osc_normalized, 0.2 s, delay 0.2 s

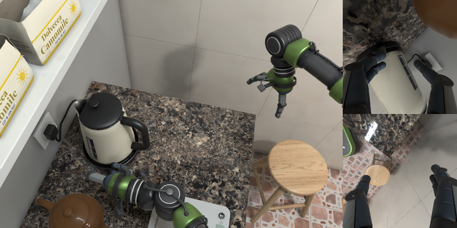R 671 -221 71, 19 0 -98, 98 0 19, 126, tips 0 -75 146, 12 74 147, -12 74 147. L 706 361 85, 79 19 -58, 23 79 57, 60, tips 0 39 146, 12 -38 146, -12 -38 147. Camera 351 380 869, 45 -30 -84, -53 -85 3

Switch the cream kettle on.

[-0.001, -0.001, 0.001, 0.000, 0.000, 0.000, -1.00, 0.000, 0.000, 0.000, 0.000, 0.000, 0.000, 0.000, 0.000, 0.000, 0.001, 0.000, -0.022, 0.000, 0.000, 0.000, 0.04, 0.000, 0.000, 0.000, 0.000, 0.000, 0.000, 0.000, 0.000, 0.000]
